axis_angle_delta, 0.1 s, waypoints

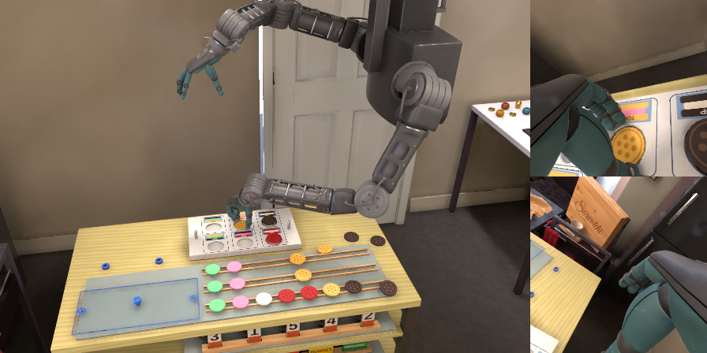R 636 -9 488, 0 0 -100, 100 0 0, 96, tips 15 -12 123, 21 106 124, 4 106 125, -13 107 122. L 537 59 38, 0 1 -100, -50 87 1, 51, tips 15 -13 125, 24 -80 125, 6 -80 126, -10 -41 61. Base. Camera 674 1425 1095, -13 -83 -54, -99 16 -1

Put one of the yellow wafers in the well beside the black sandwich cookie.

right position: 0.0 0.0 0.0
left position: 0.2 0.8 1.0; gripper: 5.4; thumb: 0.0 0.2 0.0; index: 0.0 -0.2 0.0; middle: 0.0 -0.2 0.0; ring: 0.0 0.0 0.2
base: 0.0 0.0 0.0
